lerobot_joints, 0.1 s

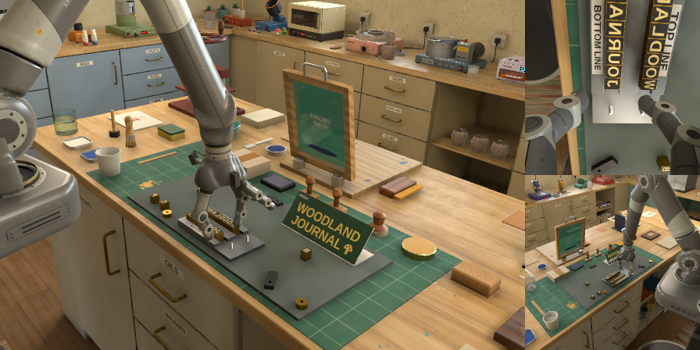R joints 3 35 -17 125 24 24 -39, 476 -140 74, 5 -1 -100, 97 -22 5, 60, tips 0 -41 181, 30 125 157, 0 42 183, -30 124 157. Torso joints 877. Base. Camera -332 -832 693, 74 53 -42, 59 -81 2
{"j1.pos": 3.5, "j2.pos": 35.0, "j3.pos": -17.1, "j4.pos": 125.2, "j5.pos": 23.6, "j6.pos": 23.9, "j7.pos": -38.5, "grip.pos": 39, "thumb_x.pos": 0.0, "thumb_y.pos": -41.0, "thumb_z.pos": 181.2, "index_x.pos": 30.3, "index_y.pos": 124.6, "index_z.pos": 157.2, "middle_x.pos": 0.0, "middle_y.pos": 42.2, "middle_z.pos": 183.3, "ring_x.pos": -30.3, "ring_y.pos": 124.4, "ring_z.pos": 157.3, "t1.pos": 877.4, "forward.pos": 0.0, "left.pos": 0.0, "turn_left.pos": 0.0}

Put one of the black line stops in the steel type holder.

{"j1.pos": 3.5, "j2.pos": 35.0, "j3.pos": -17.1, "j4.pos": 125.3, "j5.pos": 23.6, "j6.pos": 23.9, "j7.pos": -38.5, "grip.pos": 100, "thumb_x.pos": 0.0, "thumb_y.pos": -90.0, "thumb_z.pos": 177.1, "index_x.pos": 30.3, "index_y.pos": 124.1, "index_z.pos": 157.7, "middle_x.pos": 0.0, "middle_y.pos": 90.1, "middle_z.pos": 178.4, "ring_x.pos": -30.3, "ring_y.pos": 124.3, "ring_z.pos": 157.4, "t1.pos": 877.4, "forward.pos": 0.0, "left.pos": 0.0, "turn_left.pos": 0.0}
